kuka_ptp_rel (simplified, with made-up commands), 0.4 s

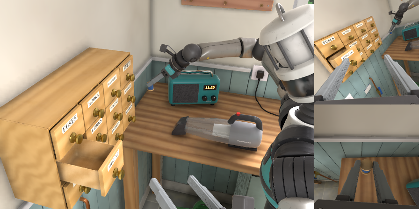R joints 115 60 -114 97 -110 49 45, 579 -291 241, 72 1 -69, 2 -100 1, 28. L joints -25 35 81 136 127 -76 135, 244 292 355, 77 -63 -7, -62 -72 -31, 80. Torso joints 311. Camera 110 672 782, 36 -78 -52, -91 -42 1

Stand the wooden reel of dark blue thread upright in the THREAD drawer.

R: PTP_REL {A1 3.75, A2 0.30, A3 4.76, A4 11.10, A5 6.41, A6 4.62, A7 -4.82}
R: GRIP(16.5)
